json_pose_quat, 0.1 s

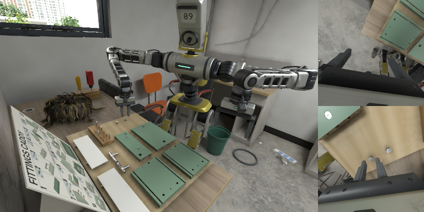R 329 -256 52, 0 0 -100, 87 -49 0, 26. L 330 330 190, 0 0 -100, 0 -100 0, 110. Base. Camera 949 366 533, -77 -47 -43, -55 83 6
{"right": {"position": [0.329, -0.256, 0.052], "rotation": [0.001, 0.864, 0.503, -0.001], "gripper": 0.026}, "left": {"position": [0.330, 0.330, 0.190], "rotation": [0.000, 1.000, 0.001, 0.000], "gripper": 0.110}, "base": [0.000, 0.000, 0.000]}

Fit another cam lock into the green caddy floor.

{"right": {"position": [0.329, -0.257, 0.037], "rotation": [0.000, 0.864, 0.503, -0.002]}}
